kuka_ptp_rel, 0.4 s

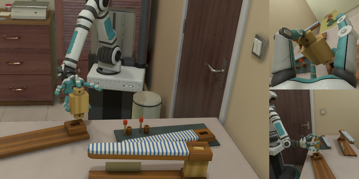R joints 22 16 129 125 66 27, 655 -36 983, 89 45 -3, -1 -3 -100, 109, tips 0 -53 147, 89 -29 145, 43 51 147, -44 51 147, -89 -29 145. Torso joints 502. Base. Camera 1856 264 1629, -90 -5 -44, -9 99 6

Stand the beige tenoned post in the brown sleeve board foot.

PTP_REL {A1 1.49, A2 3.63, A3 -1.03, A4 -0.06, A5 2.29, A6 -1.68}
GRIP(93.9)
SET_middle({middle_x -0.9, middle_y 1.2, middle_z 0.0})
